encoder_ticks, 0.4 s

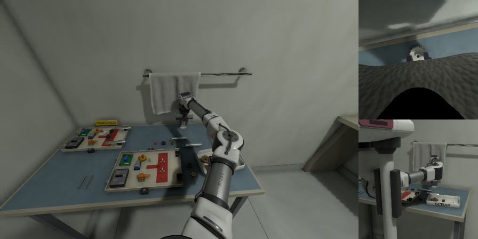R joints 37 93 -87 61 87 -83 21, 935 -75 17, 20 1 -98, 5 -100 0, 29. Torso joints 481. Base. Camera 258 -5 519, 83 -5 -56, -6 -100 0
2474,3105,1059,2745,3035,1101,2286,29,481,0,0,2048

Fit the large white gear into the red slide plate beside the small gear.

2471,3099,1057,2742,3030,1106,2285,29,481,0,0,2048
